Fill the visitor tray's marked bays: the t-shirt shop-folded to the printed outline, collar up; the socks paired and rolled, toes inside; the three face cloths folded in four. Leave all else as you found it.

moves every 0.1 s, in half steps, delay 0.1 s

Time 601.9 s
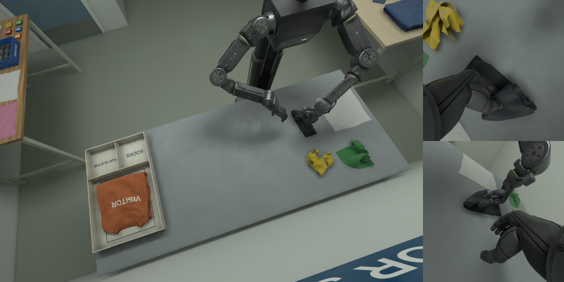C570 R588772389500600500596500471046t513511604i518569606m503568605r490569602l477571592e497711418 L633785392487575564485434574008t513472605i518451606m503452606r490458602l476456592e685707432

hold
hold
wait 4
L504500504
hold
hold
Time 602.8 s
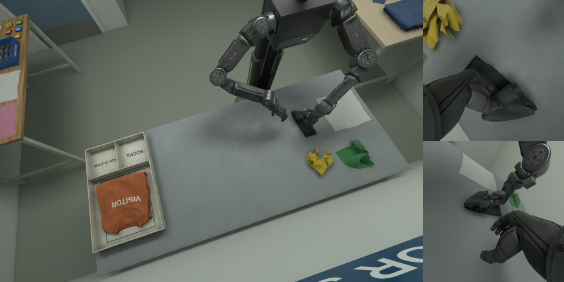C570 R588772389500600500596500471046t513511604i518569606m503568605r490569602l477571592e497710418 L633786391486574565485433573008t513472605i518451606m503452606r490458602l476456592e684708431

L500498502
hold
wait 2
L502498502492500497500t500498499i500501500m500499500r499498500l500498500
L502498502482500496500t500504500i500494500m500493500r499492500l500493501
L502498502475500494500t500510500i500488500m500488500r500483501l500483500
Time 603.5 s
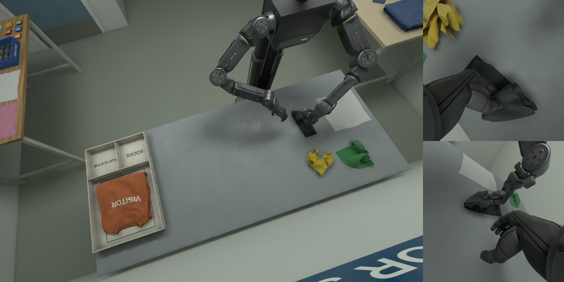C570 R588772389500600500596500471046t513511604i518569606m503568605r490569602l477571592e497710418 L633786391486575565485433573008t513472605i518451606m503452606r490458602l476456592e684708432

L500498500473500495500t500512499i500487499m500488499r500481500
L500498500471500495500r501487500l501488499
L500498500471500495500m500496500r500494499l501493499
L500498502471500495500i500499500
L502500502473500495500l500498500
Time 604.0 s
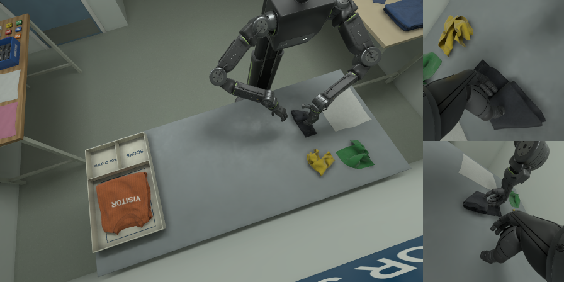C570 R588772389500600500596500471046t513511604i518569606m503568605r490569602l477571592e497710418 L634786390490587548482451585033t512484604i518438605m503438605r490438602l477437592e688707434

L500500502473500495500
L500500502473500495500
L500498500474500497500
L502500500473500495500e509504507
L502500502473500495500
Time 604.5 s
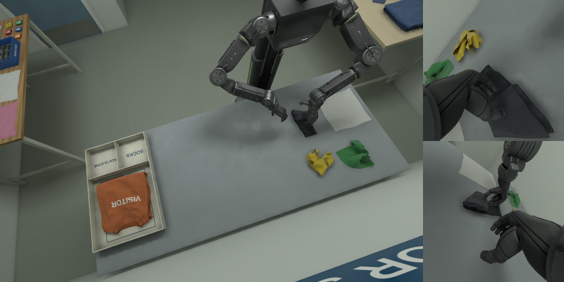C570 R588772389500600500596500471046t513511604i518569606m503568605r490569602l477571592e497710418 L634787389494595529480470593034t512484604i518437605m503437605r489437602l477435592e691708436

L502500502473500495500
L500498502482500498500
hold
hold
hold
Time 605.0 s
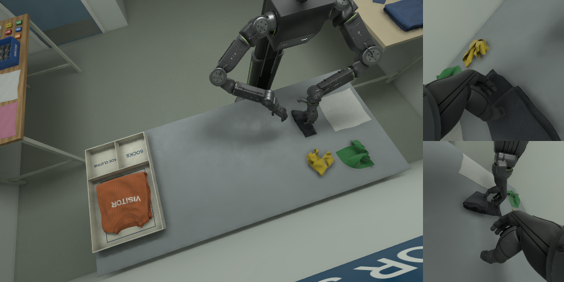C570 R588772389500600500596500471046t513511604i518569606m503568605r490569602l477571592e497711418 L634787389497599514480486597034t512484604i518438605m503437605r489437602l477435592e693709438

hold
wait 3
L500492504494500499500t500506500i500494500m500494500r500494500l500494500
L501484506490500497500t500508500i500492500m500492500r500492500
L501476508482502496500
L499470510478504496500l500497500
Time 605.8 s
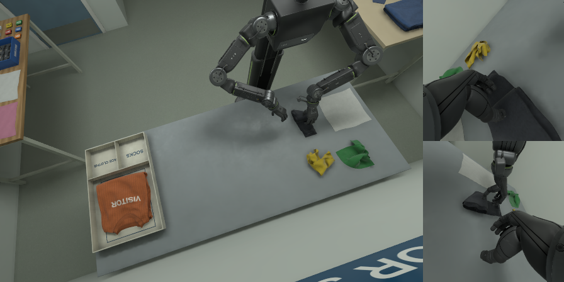C570 R588772389500600500596500471046t513511604i518569606m503568605r490569602l477571592e497711418 L634785389498599510480490597046t512490604i518432605m503431605r489431602l477430592e693709438

L500468518475504494500
L498468524473504495500l500498500e515498513
L495470535473506495500e513502513
L494476541474506497500e512506515
L493484547476506496500
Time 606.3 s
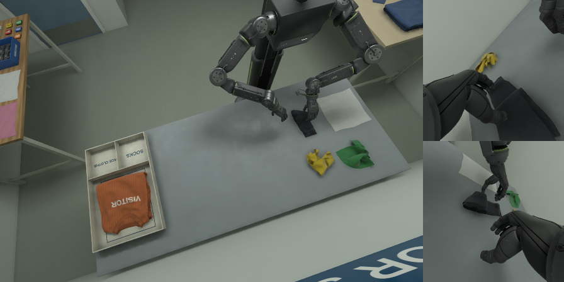C570 R588772389500600500596500471046t513511604i518569606m503568605r490569602l477571592e497710418 L634779393502600491483510598050t512492604i518430605m503429605r489429602l477427592e696709441

L491492547478506498500
L486498546482506500500e509560555
L494502541486504499500e513588589
L501504534488502497500e511586593
L505504528490502497500e507560574
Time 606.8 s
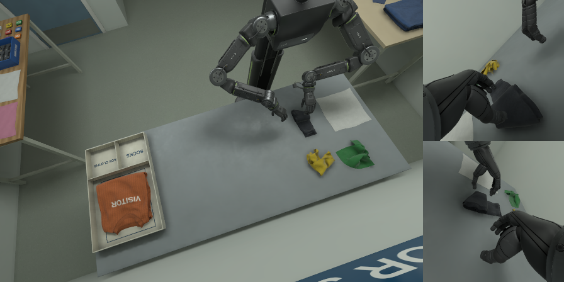C570 R588772389500600500596500471046t513511604i518569606m503568605r490569602l477571592e497710418 L631777401502597476487524596050t512492604i518430605m503429605r489429602l477427592e699718450

Le502532542
hold
L500500502
hold
hold
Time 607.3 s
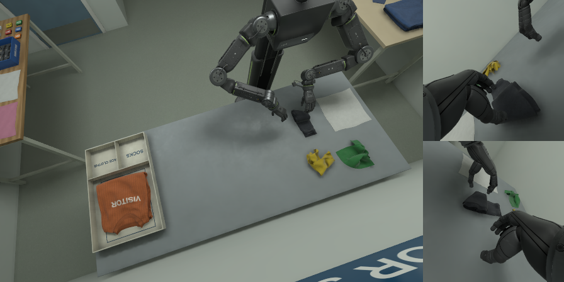C570 R588772389500600500596500471046t513511604i518569606m503568605r490569602l477571592e497710418 L632778404503596473488527595050t512492604i518430605m503429605r489429602l477427592e699726459

L498506504498500500500t500502500i500498500m500498500r500497500l500498500
L494512505496502500500t500505500i500495500m500495500r500495500l500496499e493516513
L492522503492502499500e488524519
L490528501490502499500e484530522
L492534503490502499500e483532528
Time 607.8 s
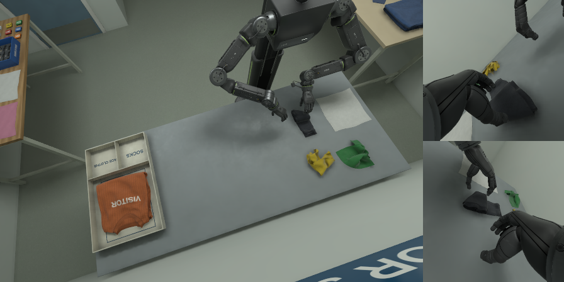C570 R588772389500600500596500471046t513511604i518569606m503568605r490569602l477571592e497710418 L631779404503596471489529595058t512496604i518426605m503426605r489425602l477425592e698728461

L492538503490502499500l500497499e481534532
L496538502492502499500e483532532
L498536502492500499500e485526528
L500530500e486522523
L500522500496500500500e488516519
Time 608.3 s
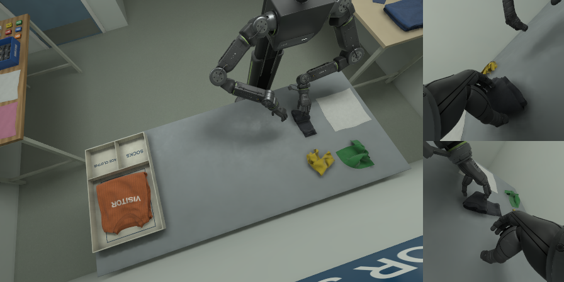C570 R588772389500600500596500471046t513511604i518569606m503568605r490569602l477571592e497711418 L630787404504593464490536593060t512497604i518425605m503425605r489424602l477424591e695735467

L500514500
L500506502
hold
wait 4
L500498500498500500500t500496500i500502500m500502500r500502500l500502500
L502498496t500491500i500508500m500507500r500507500l500507500
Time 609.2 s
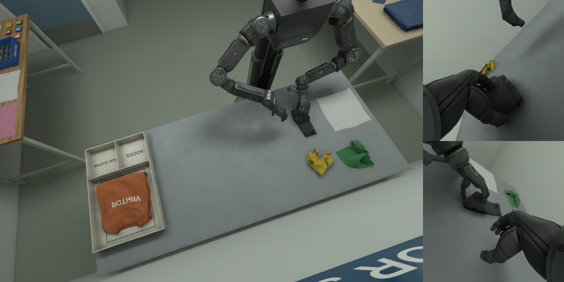C570 R588772389500600500596500471046t513511604i518569606m503568605r490569602l477571592e497710418 L630791403504593463490537592060t512497604i518425605m503425605r489424602l477424591e693737470

L501498494498498500500t500486500i500512500m500512500r500512500l499512500
L501498494498498500500t500487500i500512500m500512500r500512500
L501500494t500489500i500512500m500512500r500512500l499509499
L502500496498500498500t500491500i500512500m500512500r500512500l500511500
L501498494496498498500t500491500i500511500m500511500r500511500l500506500
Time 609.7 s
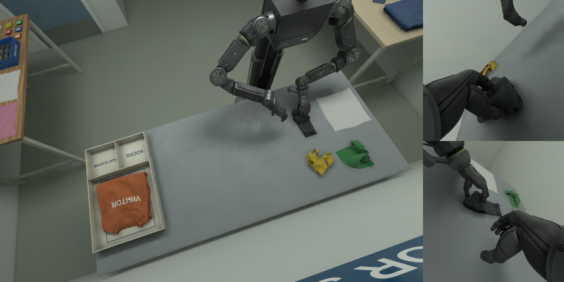C570 R588772389500600500596500471046t513511604i518569606m503568605r490569602l477571592e497710418 L630791402504592462490539592032t512483604i518438605m503438605r489438602l477437592e693737470

L502498496t500492500i500506500m500506500r500505500l501505500
L502498496t500497500i500504500m500504500r500504500l500503500
L504498496t500497500
L503498494t501493498i499506499m500504499r500506500l500506500
L501498494t502478492i499513495m500507497r500507500l500507500
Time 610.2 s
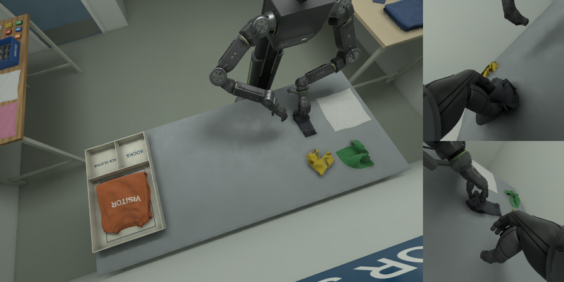C570 R588772389500600500596500471046t513511604i518569606m503568605r490569602l477571592e497710418 L630790400505592460489540591015t512475605i518448606m503448606r489448602l477446592e692737469

L501498494502498500500t504470487i499517493m500510496
L502498496t502479491i500512495m500507497r501504499l500504500
L502496496502498502500t502485494i500510496m501504498r501503499
L502496496502498502500t501490496i499508497m501503499r500504499l500502500
L502494496t500493498i499507499
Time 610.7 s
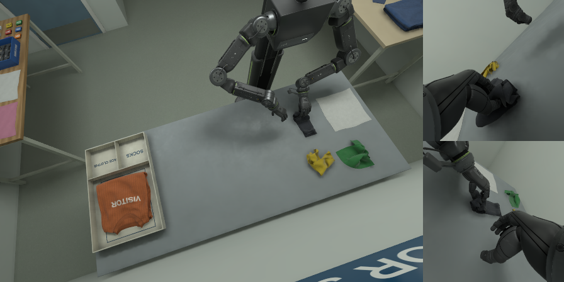C570 R588772389500600500596500471046t513511604i518569606m503568605r490569602l477571592e497710418 L630790399505592461488539591004t513469603i518451605m503452604r490454603l476454592e692737468

L502494496502498500500t500496499i499505499m500502500
Lt500497499l501501500
L500498498502500500500t500497499i500504499r501502500l501502500
Li500503499
Lt500497500m500501500l500501500
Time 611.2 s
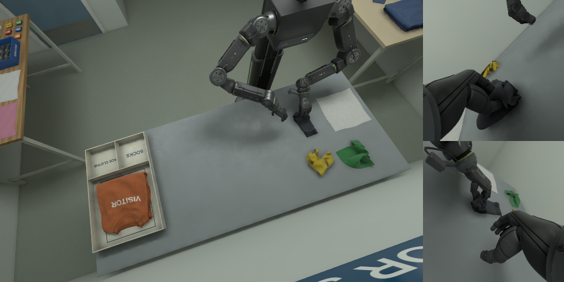C570 R588772389500600500596500471046t513511604i518569606m503568605r490569602l477571592e497710418 L631789398505593463487538592007t513472604i518452605m504453605r489456602l477456592e692737468

Lt500498500i500502499
hold
hold
Li500502500
Lt499498500
hold
Lr500502499
Lt500497499i500503499m500501500l500501500
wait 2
L502496500504498502500
L502492500508498501500
L502488496514498503500
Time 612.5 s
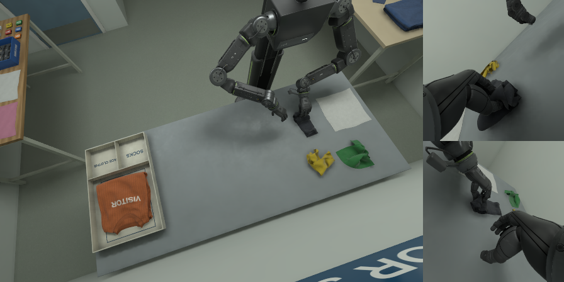C570 R588772389500600500596500471046t513511604i518569606m503568605r490569602l477571592e497710418 L630789398505593463487537592007t513473605i518453606m504453605r490458602l477458592e692737467

L502486496520496504500
L503484492524496504500r500501500
L505482489526494503500
L505482489527494505500e503480468
L505484489529494505500
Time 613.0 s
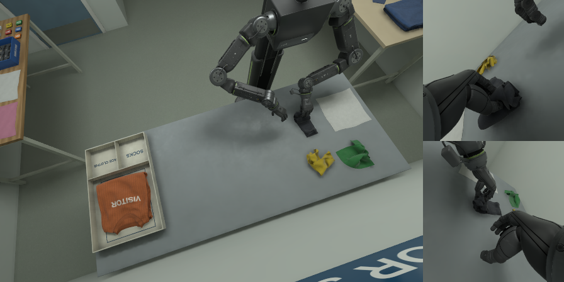C570 R588772389500600500596500471046t513511604i518569606m503568605r490569602l477571592e497710418 L631786396504597478484522596008t513473605i518453606m504453605r489459602l477458592e692735464

L507484487529496505500
L507484485529496505500
L507486487529496507500
L507486485529494507500
L509488485529494507500
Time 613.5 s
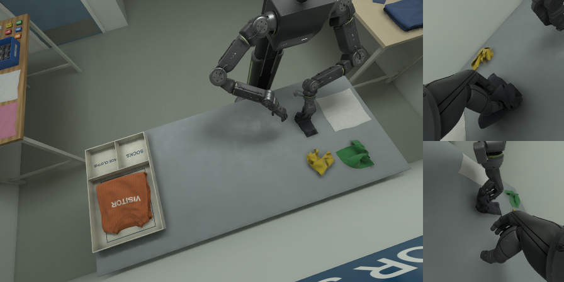C570 R588772389500600500596500471046t513511604i518569606m503568605r490569602l477571592e497710418 L632784394500600497480503598008t513473605i518453605m504453605r489459602l477458592e692731457

L508488483529496505500e496474462
L508490483529496505500e500464456
L508490481529496505500e499456452
L510492481527494507500e497456452
L510496479527494507500e496456456
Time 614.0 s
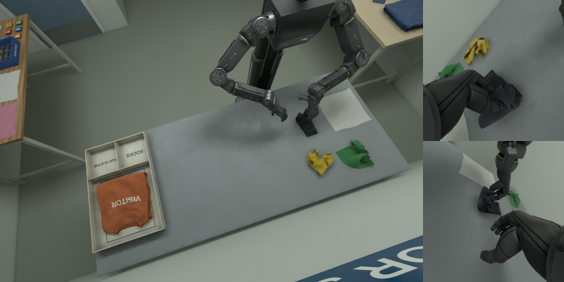C570 R588772389500600500596500471046t513511604i518569606m503568605r490569602l477571592e497710418 L634781391495598521476478595007t513473605i518453605m504453605r489459602l477458592e691725449

L512498477527492507500e492458457
L512498475527492507500e488460459
L513498473527492509500e484462459
L513498473527494509500e480464462
L514498475525494510500e478466462
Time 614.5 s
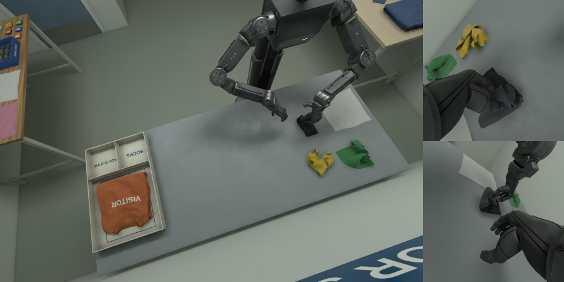C570 R588772389500600500596500471046t513511604i518569606m503568605r490569602l477571592e497710418 L636781386487590541473457586007t513473605i518453605m504453605r489459602l477458592e690716440

L514500475523494508500e475470466
L512502477521494506500e473478472
L512506477517494504500e469484475
L512510481515494505500e470490477
L510512483513494505500e470494481
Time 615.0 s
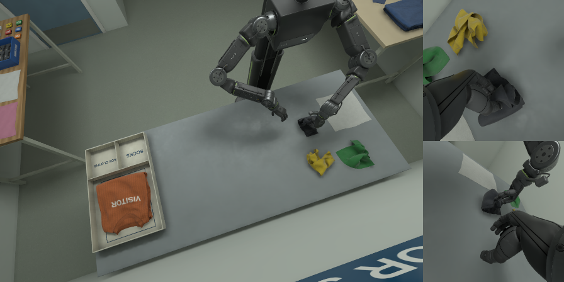C570 R588772389500600500596500471046t513511604i518569606m503568605r490569602l477571592e497710418 L638781381480582554473442577007t513473605i518453605m504453605r489459602l477458592e684710433

L509512487511494505500e472496485
L507508491508496503500e477496486
L506504495
hold
hold
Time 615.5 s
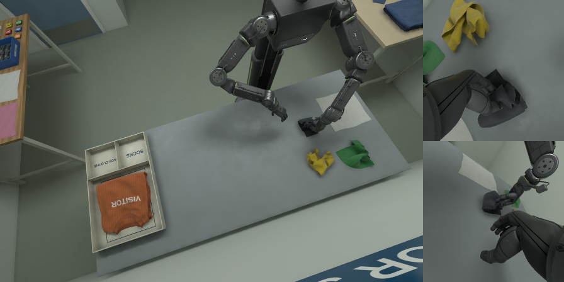C570 R588772389500600500596500471046t513511604i518569606m503568605r490569602l477571592e497710418 L640784377476576561472434570007t513473605i518453605m504453605r489459602l477458592e680709430

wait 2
L502498502492500497500t500498500i499500500m500499500r500499500l500498500
L502498502483500494500t500503500i500494500m500493500r499491501l498490501
L502498500477500490500t500509500i500487500m500487500r500482501l499484501
L500498502475500490500t500510500i500486500m500486500r500479501l500481500
L502498502475500490500r501487499
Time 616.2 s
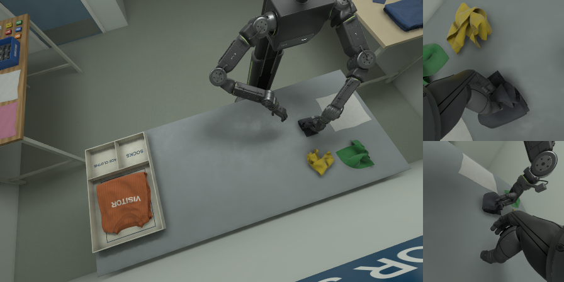C570 R588772389500600500596500471046t513511604i518569606m503568605r490569602l477571592e497710418 L640784377478581555470441575016t513476605i518448606m503447605r489451603l475449593e682708431

L500498502475500490500r500493499
L502500500473500491500r500498499l501497499
L500500500475502490500
L502500500475502490500
L502498500475502490500
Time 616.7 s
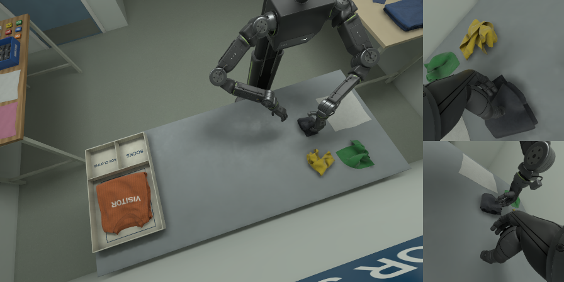C570 R588772389500600500596500471046t513511604i518569606m503568605r490569602l477571592e497711418 L640784376484590540466457584033t513484605i518438606m503438605r489437602l477436592e687707433

L502500502475500492500e511498505
L500500502475500492500
L502500500475502490500
L500500500475502490500
hold
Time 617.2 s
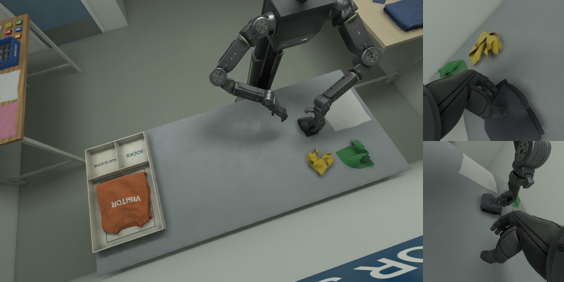C570 R588772389500600500596500471046t513511604i518569606m503568605r490569602l477571592e497711418 L641785375492598520465478591034t513484605i518438606m503438605r489437602l477436591e689707434

hold
hold
L502498502498500500500
hold
hold
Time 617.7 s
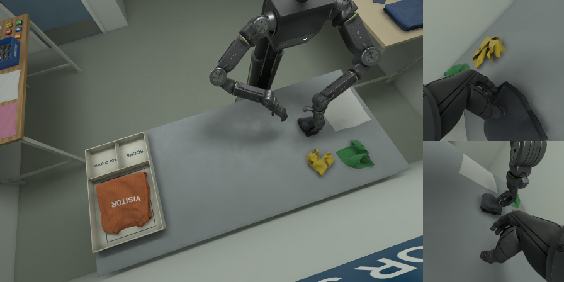C570 R588772389500600500596500471046t513511604i518569606m503568605r490569602l477571592e497711418 L641785374495599513465486592034t513484605i518438606m503438605r489437602l477436591e690708435

hold
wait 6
L500492504496500498500t500503500i500496500m500497500r500497500l500496500
L498484504492502497500t500509500i500491500m500491500r500491500l500491500
L499476508485502493500t500510500i500490500m500490500r500490500l500492501
L499470510481502492500
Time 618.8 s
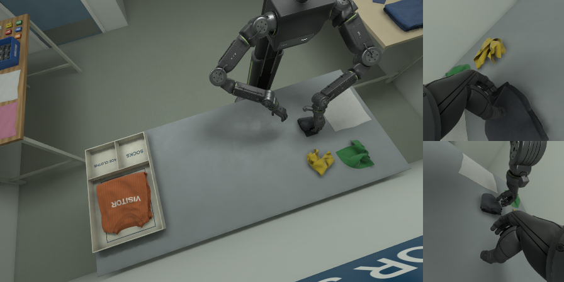C570 R588772389500600500596500471046t513511604i518569606m503568605r490569602l477571592e497711418 L641784375495599511465488593040t513487605i518434606m503434606r489434602l477432592e690708435

L497466514477502492500
L494466521475504492500l500499500
L493468529473506491500
L489474535473506491500e511500509
L488482539475506492500
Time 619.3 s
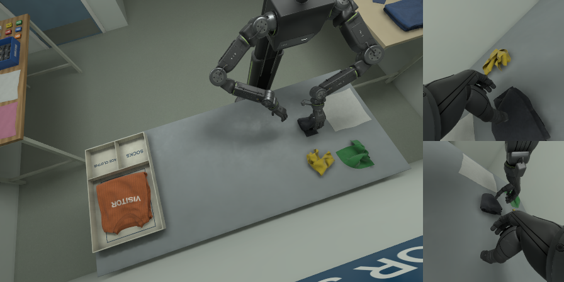C570 R588772389500600500596500471046t513511604i518569606m503568605r490569602l477571592e497711418 L640777377502600494467506594054t513494605i518427606m503427605r489426602l477426592e694707438

L488490541479506494500l500499500
L488498539481506494500e498496496
L486502538485506495500e488476479
L481502534488504497500e467438447
L491502527492502499500e451412432
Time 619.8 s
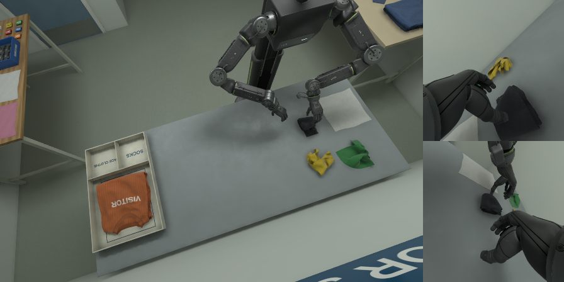C570 R588772389500600500596500471046t513511604i518569606m503568605r490569602l477571592e497710418 L637775385506597477472524593055t513494605i518427606m503427605r489426602l477425592e694707438

L502500516496500496500e456422444
Le475454470
L506498503500500498500
hold
hold
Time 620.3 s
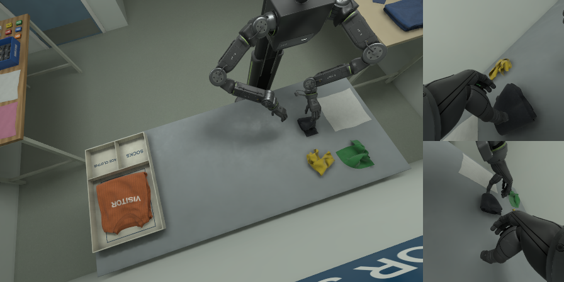C570 R588772389500600500596500471046t513511604i518569606m503568605r490569602l477571592e497711418 L636775388508596473473528592055t513494605i518427606m503427605r489426602l477425592e687695429

L497506508498502500500i500501500m500502500r500502500l500502500e478482484
L497512514494504499500t500498500i500502500e453464468
L498520520492508497500r500502500e423450455
L502524520492510497500l500499499e436466466
L504518516i500501500m500502500e462484482
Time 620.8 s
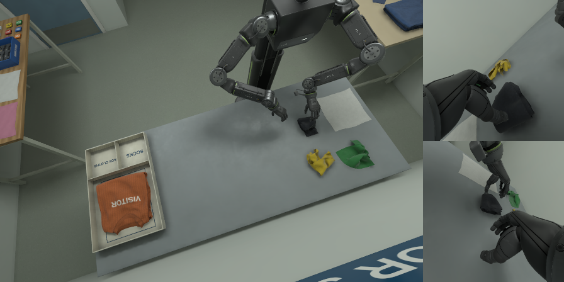C570 R588772389500600500596500471046t513511604i518569606m503568605r490569602l477571592e497710418 L636777389507595471475530592053t513494605i518428606m503429605r489428602l477429593e681690424

Lt500489499i500506499m500504499
Lt500502500i500499500m500501500
Lt500491499i500505500m500502500
Lt500504500i500497500m500498500
Lm500498500
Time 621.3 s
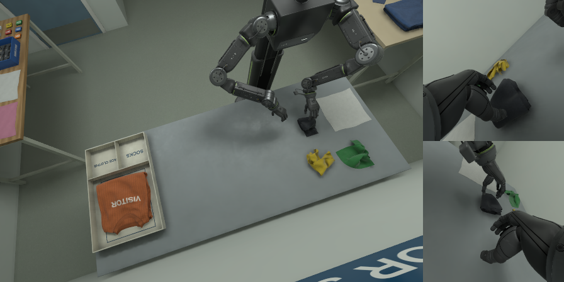C570 R588772389500600500596500471046t513511604i518569606m503568605r490569602l477571592e497710418 L637779391507594468479533592043t513488605i518432606m503432605r489428602l478430593e676688422

hold
Lt500497500i500504500m500503500r500503500
L502500498t500490500i500510500m500509500r500508500l499503499
L503500494498500500500t500489500i500512500m500512500r500512500l499506499
L505500491498498500500t500489500i500512500m500512500r500512500
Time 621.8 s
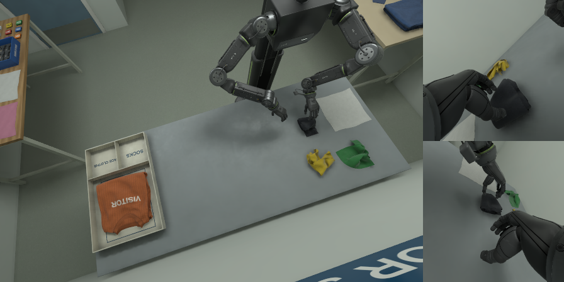C570 R588772389500600500596500471046t513511604i518569606m503568605r490569602l477571592e497710418 L636779391507594468479533592037t513485605i518436605m503435605r489433602l477432593e676688422

L505500491498498498500t500497500i500504500m500503500l500507499
L503498492t501488497i500506499m500503499r500507500l500509499e506506503
L503498494500498500500t500498500i500502500m500502500r500502500l500501500e515508507
L503498494502498502500t500497500i500504500m500505500r500504500l500503500e519508508
L504498496504498502500t499500501l500504500e519506508
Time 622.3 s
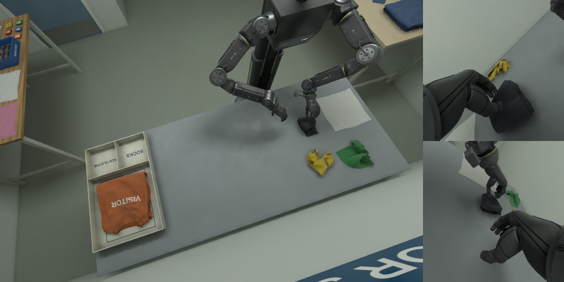C570 R588772389500600500596500471046t513511604i518569606m503568605r490569602l477571592e497710418 L637780389508594467478534592016t513473604i518446605m503443605r489445602l477442592e677689422

L504496496t500490497i500506498m500503499e519504508
L502496496504498502500t502475490i499513495m500506497e517506508
L502496496504498502500t500496499i500502500m500501500e519510510
L502496498t501494498i500503500m500503500e517506508
L502496498504500502500t500512504i501495502m500498502e519508510
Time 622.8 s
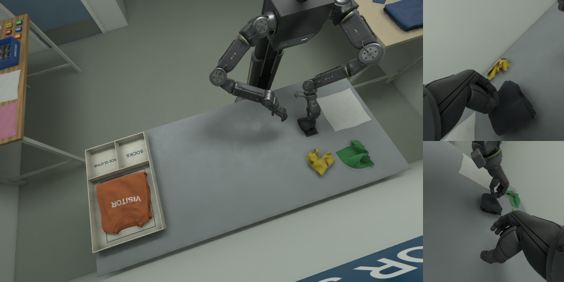C570 R588772389500600500596500471046t513511604i518569606m503568605r490569602l477571592e497710418 L637779387508595471477530592000t513463601i517452604m503449604r489447602l477446592e681690424

L502494498504500502500i500496501e515506509
L502496500t499510503e513504507
hold
hold
hold
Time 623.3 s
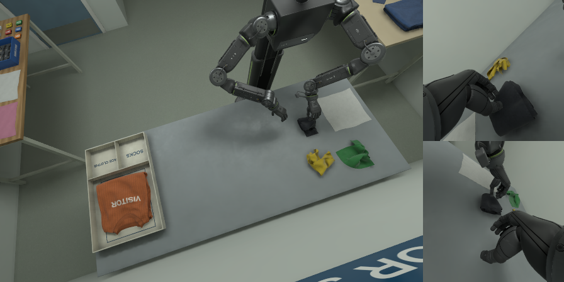C570 R588772389500600500596500471046t513511604i518569606m503568605r490569602l477571592e497710418 L638779387507596473476528593013t512473605i517448605m503448605r489447602l477446592e684691426

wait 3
L502496500504498502500
L502492498508498503500
L504488496514496503500
L503486494518496504500
L505486491523496506500
L507484487527496507500e515476505
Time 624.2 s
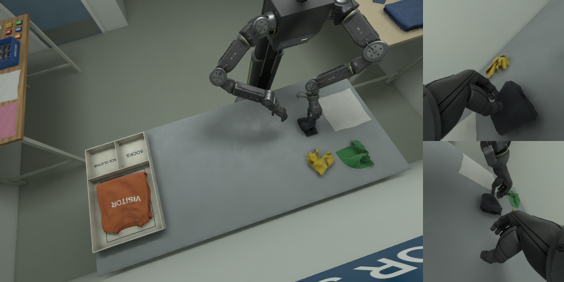C570 R588772389500600500596500471046t513511604i518569606m503568605r490569602l477571592e497710418 L638777386506598480474520594013t512473605i517448605m503448605r489447602l477446592e685689426

L507484487529494507500e521486510
L507484487529494507500e521498512
L507486487527496507500e523502514
L509488487527496509500
L509488485527496509500
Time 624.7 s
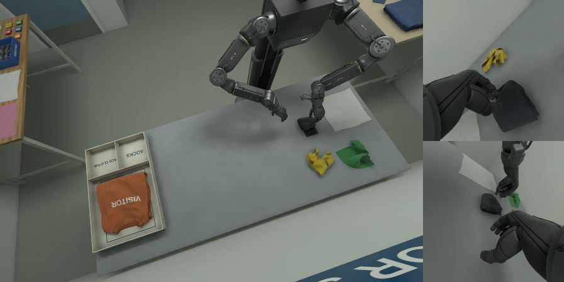C570 R588772389500600500596500471046t513511604i518569606m503568605r490569602l477571592e497710418 L639774384501600501470499595013t512473605i517448605m503448605r489448602l477446592e689686428

L509488485527496509500
L506490483527496507500
L507492485527496507500
L507492485525496510500
L507492485523496508500
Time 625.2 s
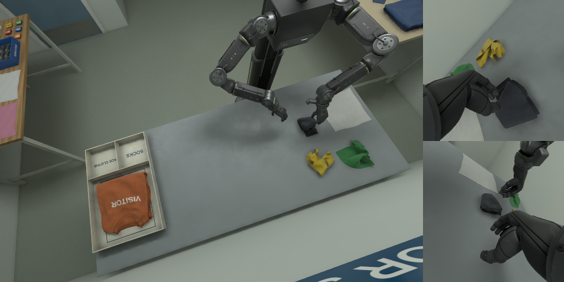C570 R588772389500600500596500471046t513511604i518569606m503568605r490569602l477571592e497711418 L640772381494597522468477592013t512473605i517448605m503448605r489448602l477446592e689683428

L507494489519496506500
L505496491515498505500
hold
hold
hold
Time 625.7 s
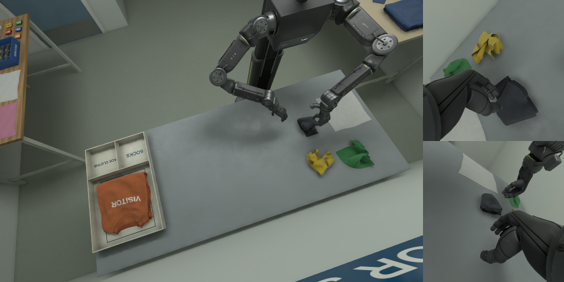C570 R588772389500600500596500471046t513511604i518569606m503568605r490569602l477571592e497711418 L641771378489593535467463587013t512473605i517448605m503448605r489448602l477446592e688684427

hold
L499498506496502500500t500505500i500494500m500494500r500495500l500495500
L497498510492504499500t500511500i500489500m500489500r500490500l500490500
L497498514488506497500t500516500i500484500m500485500r500488500l500486500e504490502
L496500517484510498500t500514500i500486500m500486500r500486500l500486500
